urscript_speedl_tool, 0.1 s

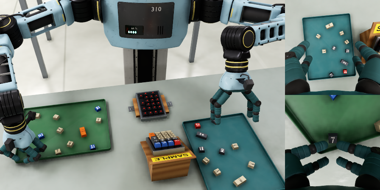R -360 767 503, -3 99 -12, 98 0 -22, 13, tips 19 -15 109, 19 14 109, -19 15 109, -19 -15 109. L 265 617 547, 4 88 -48, -100 0 -9, 93, tips 19 54 131, 19 -55 131, -19 -55 131, -19 55 131. Base. Camera 781, 0 70 72, 100 0 0

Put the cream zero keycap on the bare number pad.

speedl(in_tool([0.002, -0.001, 0.012, 0.01, 0.02, 0.06]), a=5) # right
rq_move(224) # right
set_thumb([0.000, 0.000, 0.000]) # right
set_index([0.000, 0.000, 0.000]) # right
set_middle([0.000, 0.000, 0.000]) # right
set_ring([0.000, 0.000, 0.000]) # right
speedl(in_tool([0.012, -0.014, 0.084, -0.23, -0.22, 0.50]), a=5) # left
rq_move(89) # left
set_thumb([0.000, -0.025, -0.022]) # left
set_index([0.000, 0.038, -0.002]) # left
set_middle([0.000, 0.038, -0.002]) # left
set_ring([0.000, -0.028, -0.002]) # left
set_base([0.000, 0.000, 0.00])
